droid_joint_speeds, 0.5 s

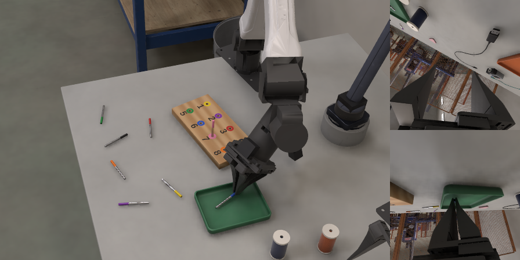R joints 63 22 107 27 123 44, 311 37 19, 65 5 -76, -17 98 -7, 4. L joints -37 -34 140 39 47 -22, 290 344 118, 75 -29 -60, 12 94 -31, 75. Camera 742 560 858, -37 -60 -71, -86 51 2

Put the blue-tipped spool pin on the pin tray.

[0.00, 0.00, 0.03, -0.12, -0.03, 0.03, 1.00, 0.00, 0.00, 0.00, 0.00, 0.00, 0.00, 0.00]
